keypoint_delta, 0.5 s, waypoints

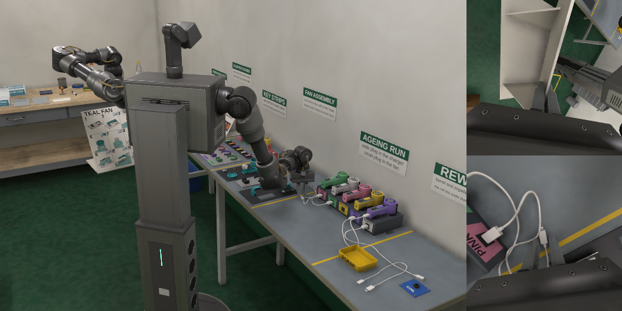R 330 968 1840, 2 99 -12, -99 0 -12, 20. L -540 585 2014, 28 87 -41, 48 -50 -72, 3. Base. Camera 1782, 0 38 92, 100 1 0

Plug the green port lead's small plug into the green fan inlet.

R501501492480500498519500503 L500499500498502503503498496 B500500500
